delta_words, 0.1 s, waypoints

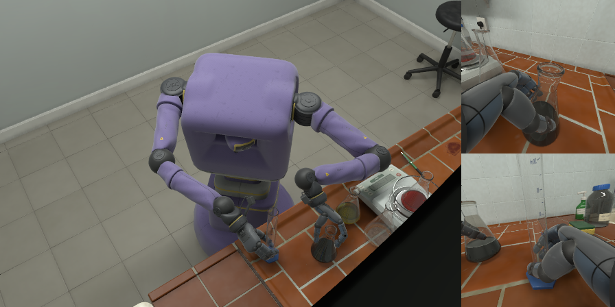R 98 1253 689, 77 63 -9, 7 -21 -97, 20, tips 17 24 105, 26 59 106, 7 59 106. L 271 1215 694, -17 71 -68, -97 0 24, 48, tips 19 -5 106, 26 -69 106, 7 -69 106. Camera 1291, -2 75 66, 100 3 0

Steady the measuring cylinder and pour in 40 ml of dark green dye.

R down 1 near 1 tipaway 0 close 14t497503499i500496499m500498499 L left 20 up 60 near 20 tipnear 4 cw 6 tipright 10 close 15t499458489i500528490m500517496
